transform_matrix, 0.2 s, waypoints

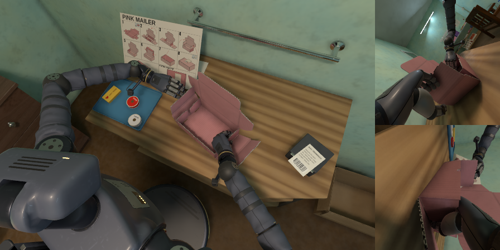R 514 -85 19, 72 -8 -69, 12 99 1, 0, tips 14 36 125, 21 50 124, 4 52 124, -12 49 121, -28 50 109. L 533 206 105, 33 -56 -76, 12 82 -55, 47, tips 15 -16 124, 21 -78 126, 4 -77 125, -13 -78 122, -27 -80 109. Base. Camera 202 -248 945, 26 35 -90, 62 -78 -12
right matrix: -0.687 0.117 0.717 0.514 0.090 0.993 -0.075 -0.085 -0.721 0.013 -0.693 0.019; gripper: 0.000; thumb: 0.014 0.036 0.125; index: 0.021 0.050 0.124; middle: 0.004 0.052 0.124; ring: -0.012 0.049 0.121; little: -0.028 0.050 0.109
left matrix: -0.938 0.121 0.326 0.533 -0.089 0.823 -0.561 0.206 -0.336 -0.555 -0.761 0.105; gripper: 0.047; thumb: 0.015 -0.016 0.124; index: 0.021 -0.078 0.126; middle: 0.004 -0.077 0.125; ring: -0.013 -0.078 0.122; little: -0.027 -0.080 0.109
base: 0.000 0.000 0.000

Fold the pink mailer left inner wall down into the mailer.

right matrix: -0.680 0.121 0.723 0.517 0.085 0.993 -0.087 -0.091 -0.728 0.002 -0.685 0.003; thumb: 0.016 0.050 0.121; index: 0.020 0.047 0.124; ring: -0.012 0.048 0.121
left matrix: -0.941 0.179 0.287 0.538 -0.032 0.798 -0.602 0.172 -0.336 -0.576 -0.745 0.094; gripper: 0.048; index: 0.021 -0.078 0.125; middle: 0.004 -0.078 0.125
